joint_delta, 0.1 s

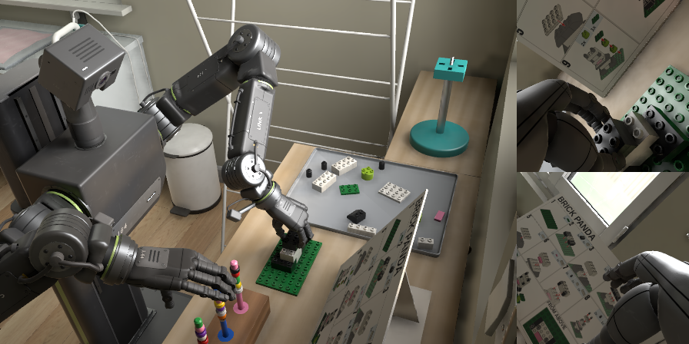R joints 147 78 -111 115 101 -61 17, 470 -281 286, 31 14 -94, 85 40 34, 81, tips 13 -10 103, 18 89 104, 3 90 105, -11 90 102, -24 88 86. L joints 129 20 -125 119 77 -67 92, 476 64 62, -3 20 -98, -100 4 4, 25, tips 13 -18 104, 21 -56 105, 7 -56 105, -8 -36 47, -18 -35 43. Torso joints 506. Base. Camera 771 -652 854, -36 70 -61, 91 40 -8

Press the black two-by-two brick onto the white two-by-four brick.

R499497500498500501500500 L493500494501491504504485t505461482i497520493m497519491r500501500l500500500 B500500500
